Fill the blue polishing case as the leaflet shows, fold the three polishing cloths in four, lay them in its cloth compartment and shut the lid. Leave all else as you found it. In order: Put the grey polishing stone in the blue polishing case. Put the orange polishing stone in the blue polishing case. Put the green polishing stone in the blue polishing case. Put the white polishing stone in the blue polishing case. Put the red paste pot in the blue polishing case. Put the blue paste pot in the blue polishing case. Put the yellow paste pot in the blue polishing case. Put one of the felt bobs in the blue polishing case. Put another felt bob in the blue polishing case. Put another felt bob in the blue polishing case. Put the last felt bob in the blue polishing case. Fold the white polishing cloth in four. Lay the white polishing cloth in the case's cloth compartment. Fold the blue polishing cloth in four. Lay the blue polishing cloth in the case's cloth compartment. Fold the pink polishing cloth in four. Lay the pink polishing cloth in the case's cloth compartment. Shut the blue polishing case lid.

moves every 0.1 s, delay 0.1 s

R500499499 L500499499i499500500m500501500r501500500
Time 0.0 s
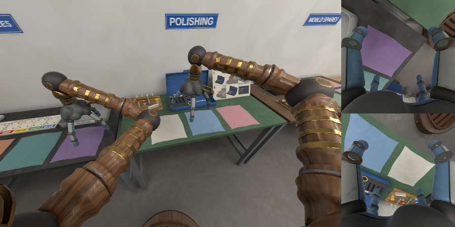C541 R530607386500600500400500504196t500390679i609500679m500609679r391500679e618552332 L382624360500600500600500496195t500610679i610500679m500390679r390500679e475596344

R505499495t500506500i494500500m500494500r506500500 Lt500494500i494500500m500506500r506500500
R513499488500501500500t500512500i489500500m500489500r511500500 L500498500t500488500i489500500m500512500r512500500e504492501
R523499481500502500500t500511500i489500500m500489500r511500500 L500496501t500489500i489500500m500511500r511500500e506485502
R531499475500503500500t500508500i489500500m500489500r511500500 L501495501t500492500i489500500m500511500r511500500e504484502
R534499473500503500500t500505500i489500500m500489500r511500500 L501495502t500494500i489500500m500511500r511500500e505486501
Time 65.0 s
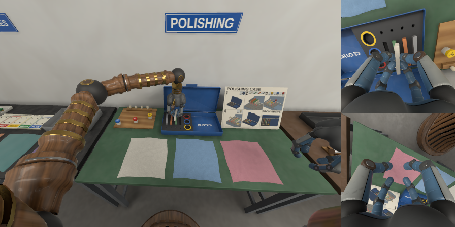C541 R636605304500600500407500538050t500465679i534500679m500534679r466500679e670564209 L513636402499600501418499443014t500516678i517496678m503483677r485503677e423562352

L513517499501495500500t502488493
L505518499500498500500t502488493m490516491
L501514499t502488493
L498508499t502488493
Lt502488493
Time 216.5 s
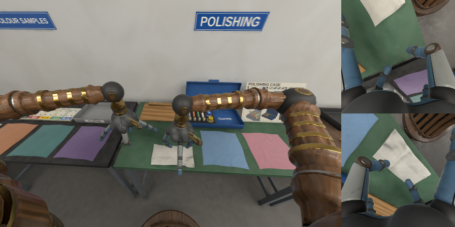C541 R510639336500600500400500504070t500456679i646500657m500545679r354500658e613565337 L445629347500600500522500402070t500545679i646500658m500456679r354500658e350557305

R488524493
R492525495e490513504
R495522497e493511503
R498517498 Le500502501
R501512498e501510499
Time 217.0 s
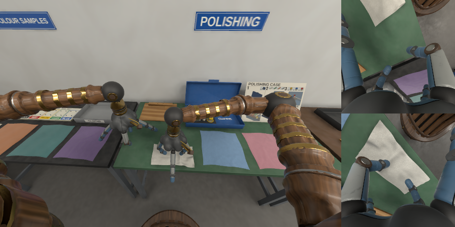C541 R504650333500600500400500504070t500456679i646500657m500545679r354500658e607569339 L445627347500600500522500402070t500545679i646500658m500456679r354500658e350556304

R501506499
R501503499500500500500
hold
hold
R501501498
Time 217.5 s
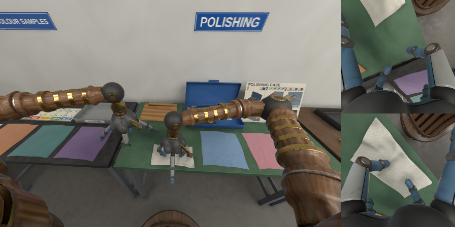C541 R504655333500600500400500504070t500456679i646500657m500545679r354500658e607573339 L445630347500600500522500402070t500545679i646500658m500456679r354500658e350558304

R502503498
R501504499
R501504499
R501503499
R501502499
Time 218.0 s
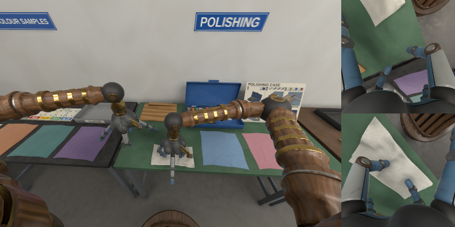C541 R505657333500600500400500504070t500456679i646500657m500545678r354500658e608575339 L445629347500600500522500402070t500545679i646500658m500456679r354500658e350558304

Rm500500501
R501502499
Rt500502500i499500501m500497500r501500501
Rt500506498i497500503m500492498r505500505
Rt500508498i493500506m500489497r508500506
Rt500505499i492500506m500494498r508500506
Rt500501500i492500506m500499500r509500507
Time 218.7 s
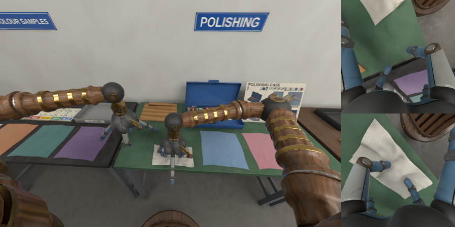C541 R505657333500600500400500504055t500462677i641500661m500536676r361500663e608575339 L445630347500600500522500402070t500545679i646500658m500456679r354500658e350558305

Rt500506499i492500506m500493498r501500501
Rt500513495i493500505m500483493r498500499
Rt500516493i492500505m500478490r499500499
Rt500512495i492500505m500482492r502500501
Rt500507498i492500505m500490496r504500502
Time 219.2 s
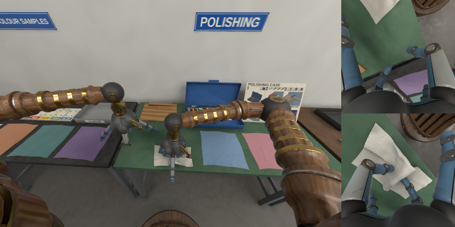C541 R505657333500600500400500504021t500477671i629500670m500518669r367500669e607575339 L445629347500600500522500402070t500545679i646500658m500456679r354500658e350558304

Rt500505500i492500505m500495500r506500504
Rt500504500i491500504m500496500r507500504
Rt500506499i493500503m500494499r507500504
Rt500509499m500490498
Rt500509499i498500501m500490498r504500502
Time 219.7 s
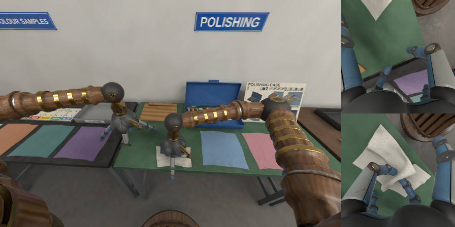C541 R505657333500600500400500504002t500486670i617500676m500508667r376500674e608575339 L445629347500600500522500402070t500545679i646500658m500456679r354500658e350558304

Rt500510498m500489497r504500502
Rt500512496m500486494
Rt500515494m500484492r503500501
Rt500515493m500482491
Rt500516492m500481489r502500501
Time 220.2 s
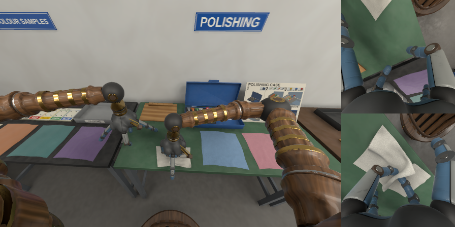C541 R505657333500600500400500504000t500489676i616500677m500509673r382500676e608575339 L445629347500600500522500402070t500545679i646500658m500456679r354500658e350558304

Rt500516491m500480487r503500501
Rt500516490m500479486
R501500499
R501496499
R501491499
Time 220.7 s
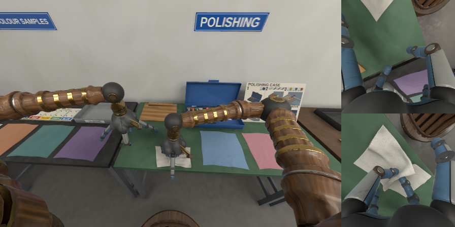C541 R505657333500600500400500504000t500490677i615500677m500510675r385500677e608575339 L445629347500600500522500402070t500545679i646500658m500456679r354500658e350558305

R501486499
R501482499
R501480499
R500480499
R500480499e501488500 Le502501502
